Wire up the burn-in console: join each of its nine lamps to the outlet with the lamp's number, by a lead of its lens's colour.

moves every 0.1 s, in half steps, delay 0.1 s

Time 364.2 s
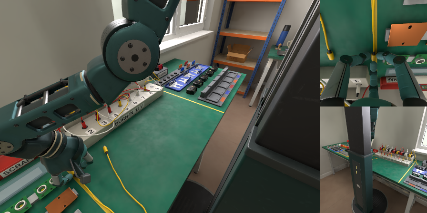C535 R436607313478596517409485462018t500482652i515509652m486508651e487519317

R495506507t500505500i496498500m502499501
R495506505500500500500m499501501
R495502503503500505500t500502500i498499500
R499502504505500507500t500502499i496497498m503498499
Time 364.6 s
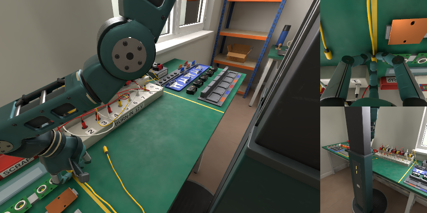C535 R435608314477596517409485462014t500485653i513508653m486508652e487519317

R500500502t500502498m505497498
R500496502500500500500t500503498i495497497m506497498
R495492503494500491500m504498499
R495492505487500481500m502499500
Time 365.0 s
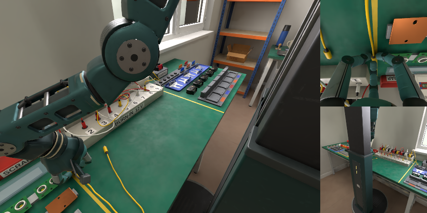C535 R435607314476595519409484462012t500485652i512507652m488507651e487519317

R493490505482500476500
R495492503480500474500
R493490505480500476500
R495492505482500476500
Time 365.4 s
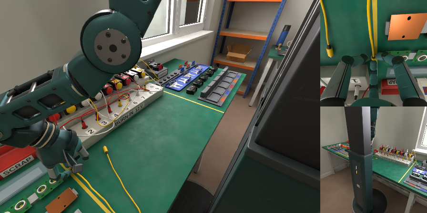C535 R434606315492599507407495463012t500485652i512507652m488507652e476513319

R497494504488500486500
hold
hold
hold
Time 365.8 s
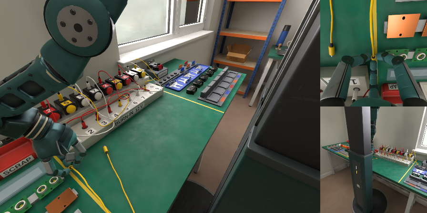C535 R434605315500600500407500463012t500485652i512507652m488507652e471510319

hold
R506492499503490505500
R514486499506480509500
R525482498508476514500
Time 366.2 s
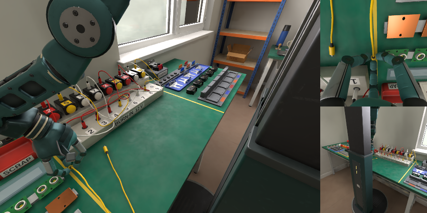C535 R434604315499600500408499461012t500485652i512507652m488507652e473511319

R529478499509472518500t500504499i496496498m502499499
R534474504511468518500i495496497m503498498
R538474515509466518500i495495497
R544474526507464516500i495495497
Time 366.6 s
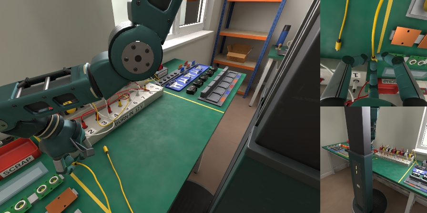C535 R440599316485599506420492441011t500485652i512507652m488507652e497523322

R553476542504462513500i495495497
R561474554502462511500i495495497
R564474563502466509500i495495497
R563474568503470507500t500505498i495495498
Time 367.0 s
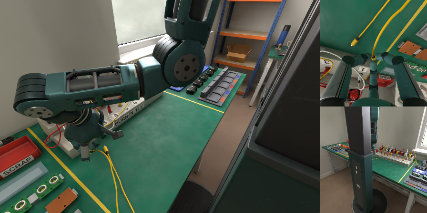C535 R451594325476597503439487422011t500485652i512507652m488507652e520527329

R561476578502476500500i495495498
R559478586501480494500i495495497
R559480588501484492500i495495497
R561482590501486492500i495495497m502498499
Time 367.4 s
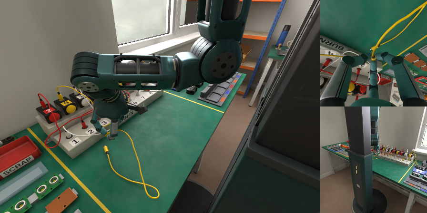C535 R464589341477597499453488413011t500486652i512507653m488507652e536526330

R561486590501490492500t500504498i495495497
R560492592501492492500i495495497
R560496592503494492500i495495497
R560498592503496492500i495495497
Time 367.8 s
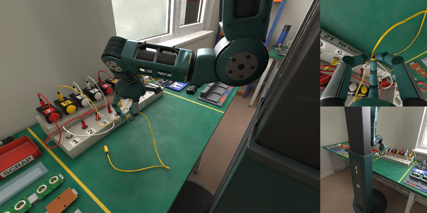C535 R476586360482598497459490409011t500486652i512507653m488507652e541525321

R560498592502498490500i496495497
R560498594502498490500i496495497
R560500596503498492500i496495497
R556500596503496492500i495495497
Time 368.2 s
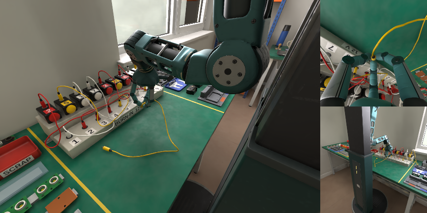C535 R489586378488599498461493408011t500486652i512507652m488507652e533525316

R551500597502496488500i495495497
R544500604503496484500i496495497m502499499
R535502606503496482500i496495497
R527502609503496482500i496495497
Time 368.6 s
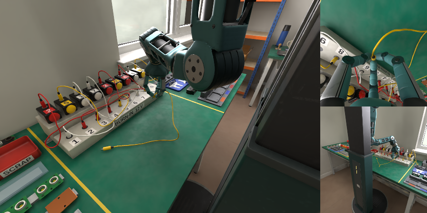C535 R499586396494600498463496407011t500486652i512507652m488507652e526527322

R521504610504498480500i496495498
R512506610506498479500i496495498
R489514604507498473500t500505498i495494497
R468520598505498470500i495494497
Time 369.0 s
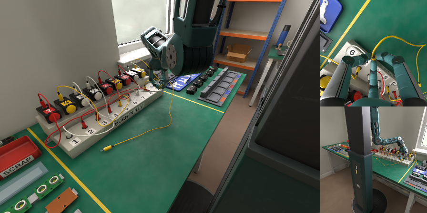C535 R504587421510599501465505407011t500486652i512507652m488507652e515525345

R451520591505500472500i495494497
R446516582506500477500i496495497
R463516548504500487500i494496497m504498498
R485516518
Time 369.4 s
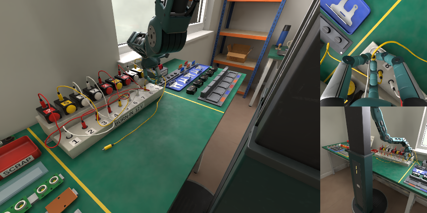C535 R495591439528596505467514407011t500486652i512507652m488507652e502517366

R500514498500500500500t500504499i495497498m503498499
Rt500503499m502499499
hold
Rt500504498
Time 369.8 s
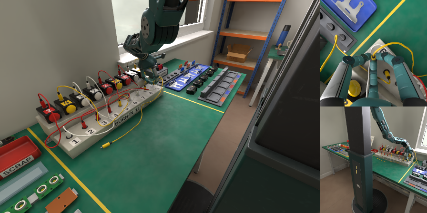C535 R495593440529596505467515407011t500486653i512507653m488507652e501516367

hold
hold
hold
hold
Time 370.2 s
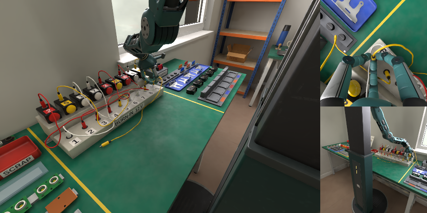C535 R494593440529596505467515407011t500486653i512507653m488507652e502516366

hold
hold
R500500500
hold
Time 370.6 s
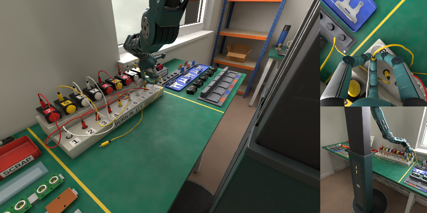C535 R494593440529596505467515407011t500486653i512507653m488507652e502516366

hold
R498504500
R494508499
R494510499
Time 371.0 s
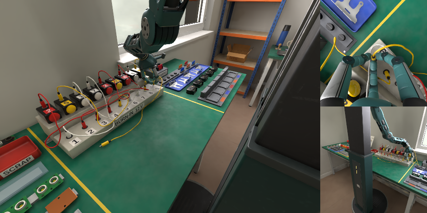C535 R494593439529596505467515407011t500486653i512507653m488507652e501516367

R494508499
R494504501
R492502499500500502500
R492498499499500506500
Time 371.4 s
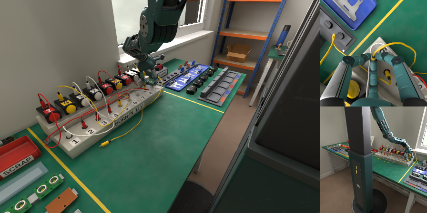C535 R493595439529596505467515407011t500486653i512507653m489507651e500515368

R490498498498500510500
R492500499497500514500
R494500499497500516500
R498500500497500518500
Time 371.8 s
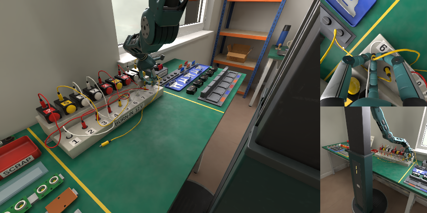C535 R491594439521598504466511407010t500486652i512507653m490506651e503517366

R498500500496500522500
R500500500495500526500
R502500500495500528500
R502500500497500518500
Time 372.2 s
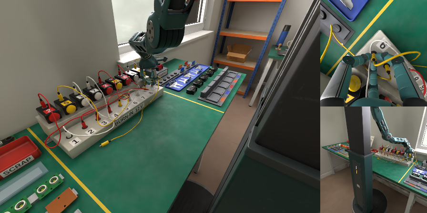C535 R491594439506600501465503406010t500486652i512507653m490506651e507519364

hold
hold
hold
R498502500t500507497i491495495m505497497
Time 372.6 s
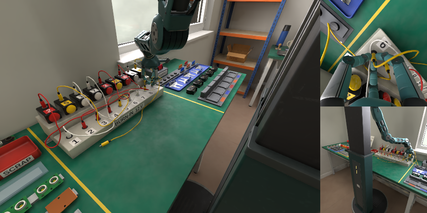C535 R491594439500600500465500406010t500486652i512507653m490506651e508519363

Rt500510495i487492492m509495495
R496502501t500512494i484491491m511494494
Rt500514493i482489489m512493492
R496504499t500516491i479488486m514492490
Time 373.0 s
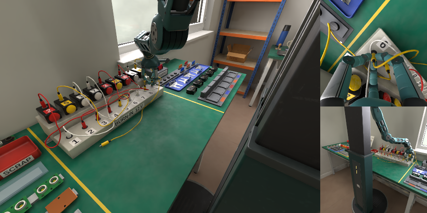C535 R490594439501600500465500406006t500487652i511507652m493504649e508519364

R498508500t500519490i477486484m517490488
R498514500t500520488i474485481m519489486
R498518500t500522487i472484479m521488484
R498522500
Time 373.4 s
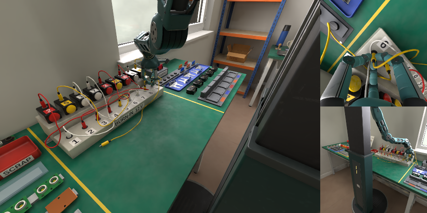C535 R490595439501600500465500406005t500487652i511506652m494504649e507518365

R498526498
R498520500
R498518500500500502500
R498518500
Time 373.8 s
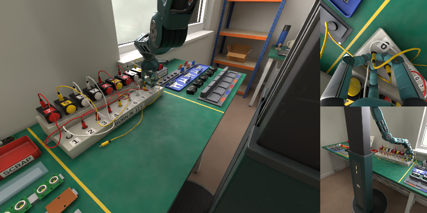C535 R491597439501600500465501406005t500488651i511506651m494503648e507518365

hold
hold
R498508500
R498498500
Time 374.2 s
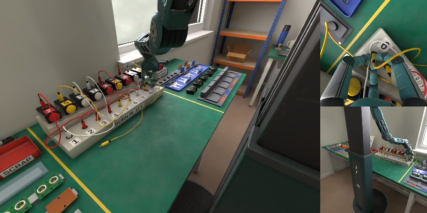C535 R491597439500600501465501406005t500488651i511506651m494503648e507518365

R498498500
R498498500
hold
hold
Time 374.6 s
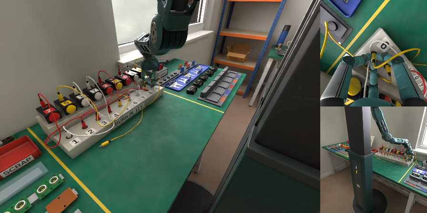C535 R491596439500600500465500406005t500487652i511506652m494503649e508519364

Rt500520488i474485481m518490486
R500500500t500511494i485491491m508495495
Rt500495500i503502499m492505502
Rt500490501i509505501m486508504
Rt500489501i510506501m485509504
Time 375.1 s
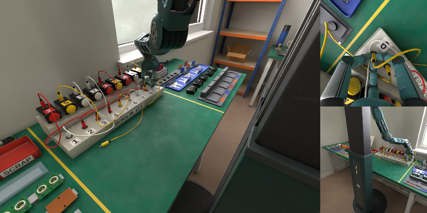C535 R490596439500600500465500406015t500483652i514508651m488507650e508519364

Rt500493501m487507503
Rt500498500i502501500m491505501
R500492500
R500456500t500501500
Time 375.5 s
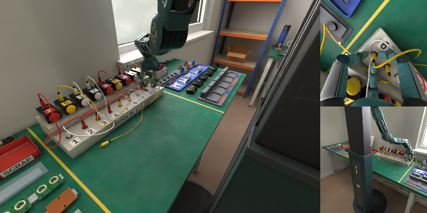C535 R491596439500600500465500406033t500476653i521512652m477513653e508519364

R501418494t500503500i498499500m501500500
R518414471500498500500t500505500i496498500m504498500
R535436441498496500500t500505500i496498500m505497500
R552466418498494500500i497498500m505497500
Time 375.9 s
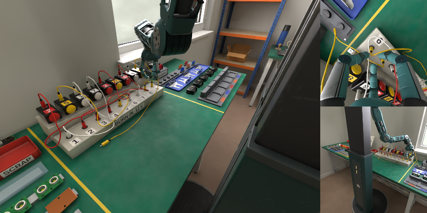C535 R494581433500600500466500406026t500481653i517510652m479512653e512523355

R557484409500492500500m505497500
R553496402500492500500t500501499m502499499
R539498399498494500500t500505498i494497497m506497497
R505502397498494498500t500499500i499500500m502499500
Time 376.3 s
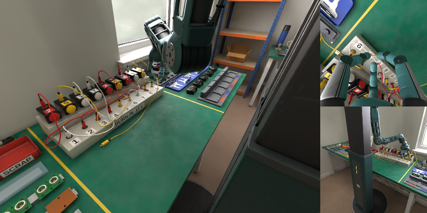C535 R503578417500600501471500404020t500483652i516509652m483510652e518526340

R470506399498492498500t500499501
R449510399498492500500
R445510402498492502500
R444508404500492502500
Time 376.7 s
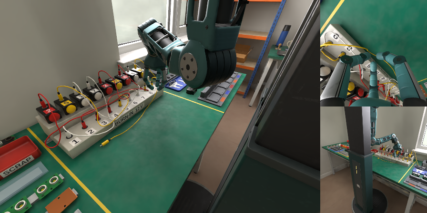C535 R496580393500600500476500403018t500483653i515509652m484509653e527527321

R444508404500494500500
R442514404498494500500
R440518408498494502500
R437524409498492502500
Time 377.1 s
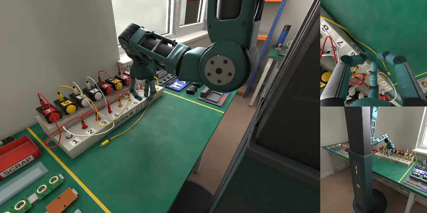C535 R484582374500600501481501402018t500483653i515509652m484509653e536526320

R435530413498492502500
R432534416498494500500
R432538418498494500500
R435556431
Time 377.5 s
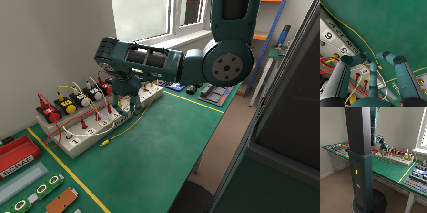C535 R471588357501600501486501401018t500483653i515509652m484509653e533526327

R442570449
R464550473
R486520489498500502500
hold
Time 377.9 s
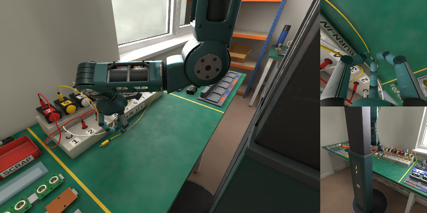C535 R464598350501600501487501401018t500483653i515509652m484509653e526527329

hold
hold
hold
R493512503t500505500i496498500m505497500
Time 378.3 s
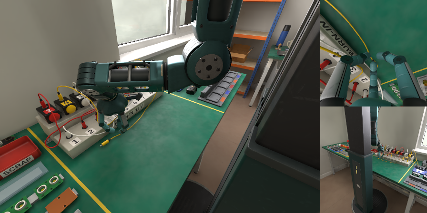C535 R464598350500600500487500401018t500483653i515509652m484509653e526527329

R491522506
R490528508t500505500i496498500m505497500
R492528509t500505500i496498500m505497500
R492528509t500505500i496498500m505497500
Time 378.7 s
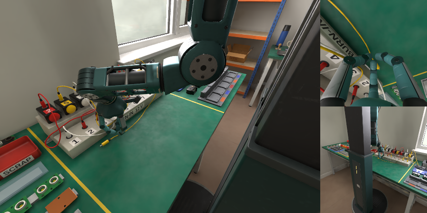C535 R462603351500600500487500401007t500489653i511506653m490506653e523527329

R492526509t500505500i496497500m505497500
R495522505t500505500i495497500m505497500
R498516502t500506500i495497500m506497499
R498508500t500507499i494497499m507496498
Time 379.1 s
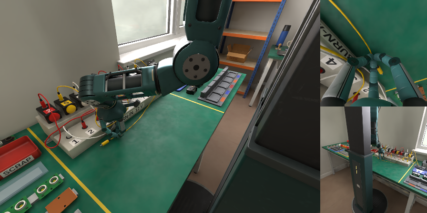C535 R461608352500600500487500401000t500493654i508504654m493504654e520527330

R502504500t500507498i493496498
R509504496500508500500t500507496i492496496m507496496
R516504491500518500500t500511494i488493493m512493493
R523506484498524498500
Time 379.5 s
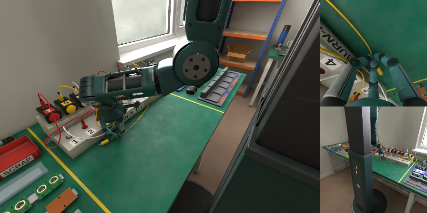C535 R461608352499600500483500401000t500493655i507504655m494504655e520527330

R531504477498528498500
R535504474498528498500
R535504474498528498500
R533504478499530496500
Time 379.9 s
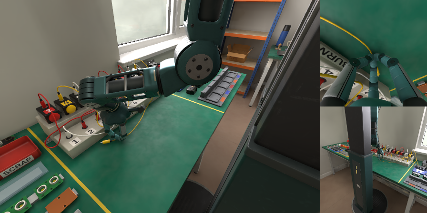C535 R466608348498600500463500407000t500494654i507504654m494504655e522527329

R533504478499530496500
R533504478499530496500
R533504478496526497500
R525496484496518497500
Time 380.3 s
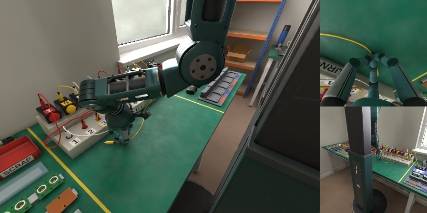C535 R470608344499600501445500417000t500494654i507504654m493504655e523527329

R516484491t500510495m512493493
R499464494t500505496i494496495m507496495
R485450495500498500500t500496498i502501497m498501497
R467452494499492504500t500490498i508505498m492505498
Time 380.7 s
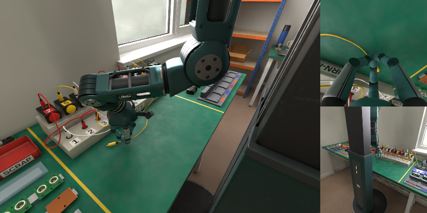C535 R471601342499600500442499418000t500492653i507504653m493504654e525527329

R452464493501486508500t500490499m492505499
R445476490500482510500
R447484490500482510500
R465492493501488508500
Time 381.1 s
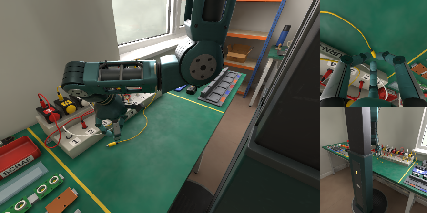C535 R460596341493600499452496412017t500482652i515508652m485508653e521527329

hold
hold
hold
R504514503499486508500
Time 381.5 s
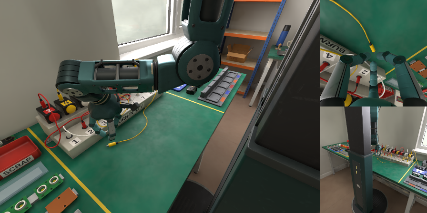C535 R459595340491600500454496411018t500482652i515509652m485509653e520527329

R505526505497472514500
R506534509495464517500
R504532511494464519500
R507534507496464520500
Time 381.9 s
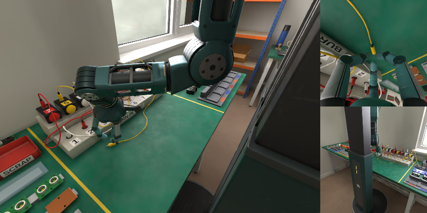C535 R459601342481598493475489404018t500482652i515509652m485509653e529527329

R509532504497466518500
R508526501498478512500
R502518500
R496514497
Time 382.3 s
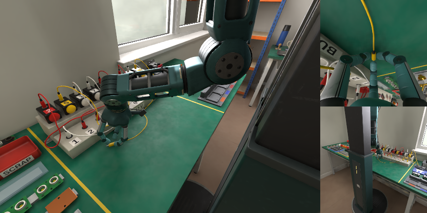C535 R460606342475596488492486401018t500482652i515509652m485509653e535526329

R492510497
R494508497
R494506497t500502500i498499500
R492502497t500505500i496498500
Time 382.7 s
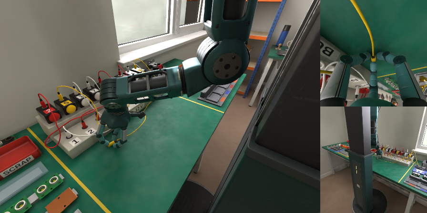C535 R459608342474596488492486401018t500483652i515508652m485509652e534526329

R494502497500500502500
R496502499497500506500t500505500i496498500
R498500500497500508500t500502499i496498498m505497498
Ri496498497
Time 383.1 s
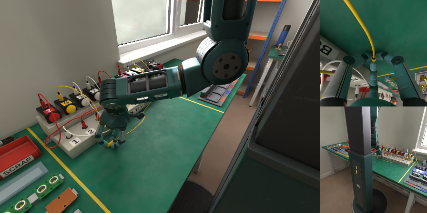C535 R458608341471595487493484402013t500487653i512507653m485509652e534526329

R498498500t500501498
R496494499504500489500i497499498
R494492497510500477500
R492490497513500472500
